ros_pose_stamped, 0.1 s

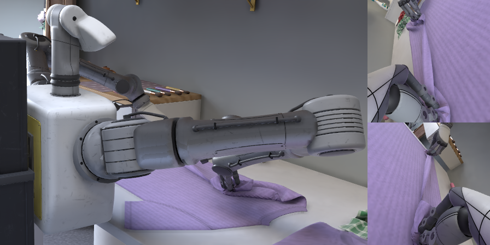R 503 -72 32, 34 0 -94, 35 93 13, 0, tips 17 41 135, 25 53 135, 8 54 136, -11 52 132. L 548 363 31, 34 13 -93, -24 97 5, 0, tips 17 -43 134, 26 -55 136, 2 -53 135, -11 -49 130. Base. Camera -363 -1032 506, 57 79 -23, 81 -58 6
right_pose: {position: {x: 0.5032, y: -0.0720, z: 0.0320}, orientation: {x: 0.189, y: 0.966, z: 0.032, w: 0.172}}
right_gripper: {position: 0.0000}
right_thumb: {thumb_x: 0.0168, thumb_y: 0.0407, thumb_z: 0.1354}
right_index: {index_x: 0.0255, index_y: 0.0527, index_z: 0.1353}
right_middle: {middle_x: 0.0083, middle_y: 0.0544, middle_z: 0.1364}
right_ring: {ring_x: -0.0112, ring_y: 0.0519, ring_z: 0.1317}
left_pose: {position: {x: 0.5479, y: 0.3634, z: 0.0309}, orientation: {x: -0.113, y: 0.976, z: 0.046, w: 0.178}}
left_gripper: {position: 0.0000}
left_thumb: {thumb_x: 0.0172, thumb_y: -0.0425, thumb_z: 0.1342}
left_index: {index_x: 0.0263, index_y: -0.0553, index_z: 0.1361}
left_middle: {middle_x: 0.0022, middle_y: -0.0530, middle_z: 0.1350}
left_ring: {ring_x: -0.0112, ring_y: -0.0488, ring_z: 0.1304}
base: {forward: 0.0000, left: 0.0000, turn_left: 0.000}

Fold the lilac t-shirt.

right_pose: {position: {x: 0.5115, y: -0.0724, z: 0.0426}, orientation: {x: 0.187, y: 0.966, z: 0.032, w: 0.174}}
right_gripper: {position: 0.0001}
right_thumb: {thumb_x: 0.0228, thumb_y: 0.0856, thumb_z: 0.1105}
right_index: {index_x: 0.0179, index_y: 0.0286, index_z: 0.1223}
right_middle: {middle_x: 0.0049, middle_y: 0.0398, middle_z: 0.1279}
right_ring: {ring_x: -0.0112, ring_y: 0.0518, ring_z: 0.1317}
left_pose: {position: {x: 0.5523, y: 0.3639, z: 0.0366}, orientation: {x: -0.112, y: 0.975, z: 0.043, w: 0.185}}
left_thumb: {thumb_x: 0.0222, thumb_y: -0.0825, thumb_z: 0.1122}
left_index: {index_x: 0.0184, index_y: -0.0299, index_z: 0.1236}
left_middle: {middle_x: 0.0057, middle_y: -0.0413, middle_z: 0.1283}
left_ring: {ring_x: -0.0110, ring_y: -0.0520, ring_z: 0.1316}
base: {forward: 0.0001, left: 0.0002, turn_left: 0.000}
